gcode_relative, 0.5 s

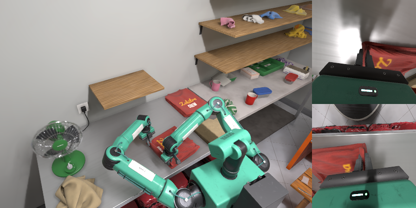R 375 150 883, 8 -6 -99, -24 97 -8, 8. L 580 199 883, -18 -12 -98, 24 -97 7, 8. Base. Camera -290 575 1974, 71 -35 -61, -44 -90 1

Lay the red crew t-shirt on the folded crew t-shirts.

T1 G91 G1 X3.7 Y-17.0 Z35.8 A3.6 B0.8 C0.1 S5.8
T2 G91 G1 X4.1 Y-16.9 Z35.8 A3.6 B1.0 C0.0 S5.1
